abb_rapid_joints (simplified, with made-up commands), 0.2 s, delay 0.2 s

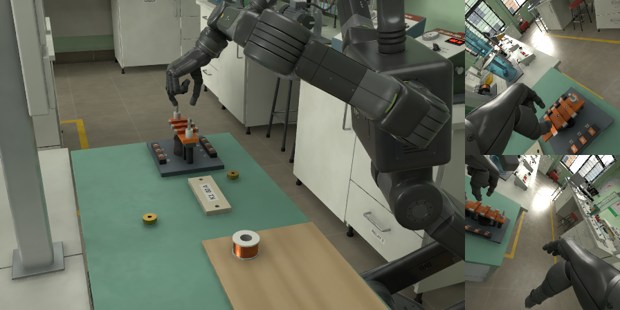R joints 13 124 23 126 105 -62 49, 415 -287 218, 0 0 -100, 100 0 0, 96, tips 15 -12 123, 21 106 124, 4 106 125, -13 107 122, -28 104 102. L joints 129 11 -101 90 81 -82 86, 548 -28 160, -1 0 -100, -99 -12 1, 16, tips 15 -25 124, 15 -68 125, 6 -44 74, -10 -40 66, -21 -39 60. Torso joints 169. Base. Camera 436 1139 556, -1 -91 -42, -100 0 2
T_ROB_R: MoveAbsJ [13.0,124.2,23.3,125.6,105.2,-61.8,48.7], v10, fine, tool0;
T_ROB_R: g_MoveTo 96.0;
T_ROB_R: Set_thumb [14.9,-12.0,123.1];
T_ROB_R: Set_index [21.1,105.6,124.2];
T_ROB_R: Set_middle [3.9,106.3,125.3];
T_ROB_R: Set_ring [-12.6,106.7,121.6];
T_ROB_R: Set_little [-28.2,104.4,102.2];
T_ROB_L: MoveAbsJ [128.8,10.6,-100.5,90.0,81.1,-82.2,86.4], v10, fine, tool0;
T_ROB_L: g_MoveTo 16.3;
T_ROB_L: Set_thumb [14.8,-24.8,124.3];
T_ROB_L: Set_index [15.2,-68.4,125.5];
T_ROB_L: Set_middle [6.5,-43.7,74.0];
T_ROB_L: Set_ring [-9.5,-40.2,66.0];
T_ROB_L: Set_little [-21.4,-38.6,59.8];
Set_torso [169.3];
Set_base [0.0,0.0,0.0];

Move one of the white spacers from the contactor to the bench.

T_ROB_R: MoveAbsJ [13.0,124.3,23.5,125.6,105.3,-61.8,48.8], v10, fine, tool0;
T_ROB_L: MoveAbsJ [125.8,0.0,-98.8,75.2,80.6,-80.0,79.3], v300, fine, tool0;
T_ROB_L: g_MoveTo 16.5;
T_ROB_L: Set_thumb [14.5,-25.1,124.6];
T_ROB_L: Set_index [14.9,-68.4,125.9];
T_ROB_L: Set_middle [6.5,-43.6,74.0];
T_ROB_L: Set_ring [-10.4,-40.3,66.0];
T_ROB_L: Set_little [-21.4,-39.5,59.8];
Set_base [-0.1,0.0,0.0];
